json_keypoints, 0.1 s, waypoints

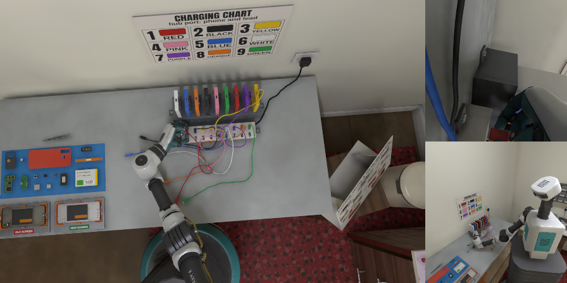R 524 -404 864, -34 -83 -45, 88 -45 16, 2, tips 15 35 106, 18 60 110, 7 45 63, -10 43 56, -22 42 51. Base. Camera 262 -350 2091, 14 -9 -99, -56 -83 -1
{"arm": {"points": [564.6, -304.3, 918.0, 514.3, -398.7, 862.5, 533.7, -408.6, 866.1], "thumb": [14.9, 35.2, 105.5], "index": [17.8, 60.2, 109.8], "middle": [6.8, 44.5, 63.0], "ring": [-9.7, 42.8, 56.3], "little": [-22.0, 41.6, 51.0]}, "base": [0.0, 0.0, 0.000]}

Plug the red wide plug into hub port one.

{"arm": {"points": [565.0, -306.4, 908.6, 512.0, -399.4, 853.4, 529.3, -408.9, 856.5], "thumb": [21.4, 56.2, 92.1], "index": [22.8, 36.7, 92.5], "middle": [6.8, 44.5, 63.8], "ring": [-9.8, 42.9, 56.2], "little": [-21.7, 41.6, 50.9]}, "base": [-0.1, 0.1, -0.002]}
